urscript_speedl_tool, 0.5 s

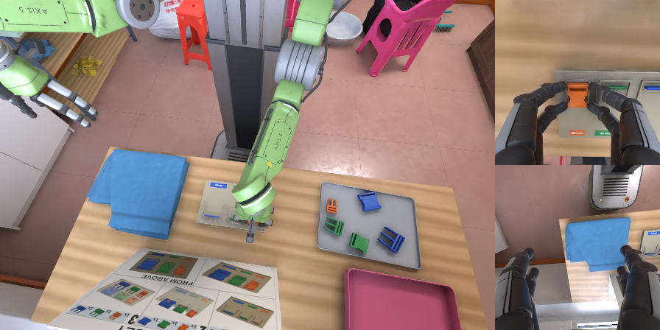R -469 436 349, 0 100 0, 98 0 -21, 126, tips 18 -74 147, 18 74 147, -18 74 147, -18 -74 147. L 6 704 145, 0 100 0, -99 0 16, 32, tips 18 24 146, 18 -24 146, -18 -24 146, -18 24 146. Base. Camera 733, -2 91 42, 100 2 0

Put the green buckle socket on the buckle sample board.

speedl(in_tool([0.000, 0.000, 0.000, 0.00, 0.00, 0.00]), a=5) # right
rq_move(0) # right
set_thumb([0.000, 0.000, 0.000]) # right
set_index([0.000, 0.000, 0.000]) # right
set_middle([0.000, 0.000, 0.000]) # right
set_ring([0.000, 0.000, 0.000]) # right
speedl(in_tool([0.000, -0.001, -0.011, 0.00, 0.00, 0.00]), a=5) # left
rq_move(179) # left
set_thumb([0.000, 0.006, 0.000]) # left
set_index([0.000, -0.003, 0.000]) # left
set_middle([0.000, -0.003, 0.000]) # left
set_ring([0.000, 0.005, 0.000]) # left
set_base([0.000, 0.000, 0.000])
